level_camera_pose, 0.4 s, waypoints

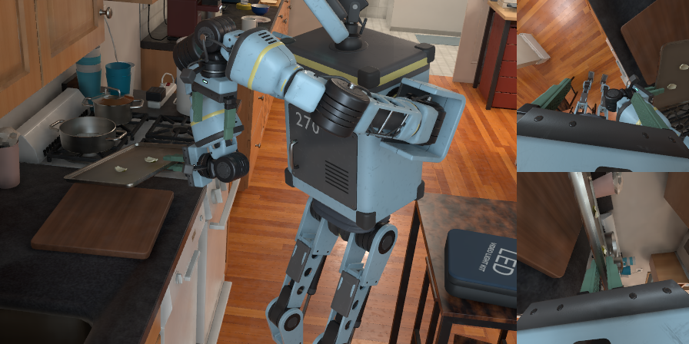R -197 751 1591, -83 22 52, -19 -98 11, 14. L -71 543 1358, 0 100 0, -62 0 78, 110. Camera 876, 3 43 90, 100 -6 0
R451688648417522552481402511014 L482636589500600500438500578110

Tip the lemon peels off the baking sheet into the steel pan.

R434683661431521570485402515000 L482636590500600500438500578110
